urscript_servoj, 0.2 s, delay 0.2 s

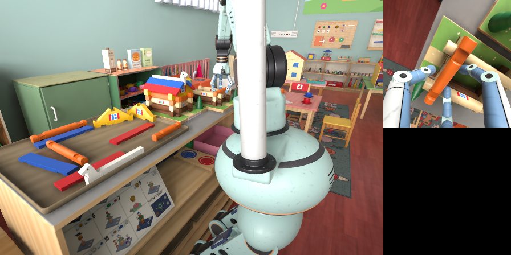R joints 56 39 85 7 52 -59, 297 -478 913, -2 -1 -100, 100 -3 -2, 53, tips 0 -34 146, 30 17 146, -30 17 147. Torso joints 265. Base. Camera -201 616 1197, 49 -78 -40, -84 -54 1
servoj([0.9790, 0.6857, 1.4821, 0.1244, 0.9033, -1.0249])
rq_move(160)
set_thumb([0.000, -0.034, 0.146])
set_index([0.030, 0.017, 0.146])
set_middle([-0.030, 0.017, 0.147])
set_torso([0.265])
set_base([0.000, 0.000, 0.0000])

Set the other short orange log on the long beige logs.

servoj([0.9788, 0.6484, 1.4681, 0.1197, 0.9541, -1.0169])
rq_move(161)
set_thumb([0.000, -0.035, 0.146])
set_index([0.030, 0.017, 0.147])
set_middle([-0.029, 0.017, 0.147])
set_base([0.000, 0.000, -0.0004])
